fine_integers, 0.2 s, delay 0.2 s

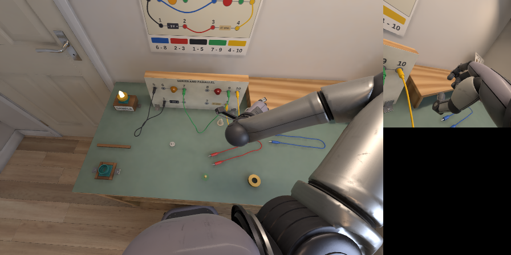R 447 -285 189, 55 -25 -80, 32 -82 48, 20, tips 14 17 91, 14 62 92, 5 37 62, -9 34 55. Base. Head -8 60. Camera 117 -11 682, 50 -7 -87, -14 -99 0
44699,-28457,18917,25705,6411,6983,2018,1370,1661,9051,1370,6223,9179,514,3656,6242,-850,3357,5546,0,0,0,-1445,10456

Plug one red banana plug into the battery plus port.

45835,-27297,16250,25725,10599,8105,2025,1378,1641,9050,1367,6229,9174,561,3609,6173,-851,3327,5517,0,-4,0,-1471,10452
